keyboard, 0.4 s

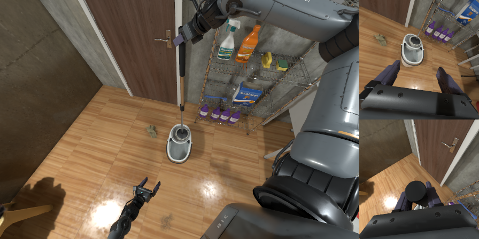R 1 297 581, -54 67 51, 68 -1 73, 36. L -187 932 30, 37 58 73, 93 -25 -27, 94. Base. Camera 1606, 0 87 49, 100 0 0

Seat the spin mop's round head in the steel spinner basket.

R> r18 x36
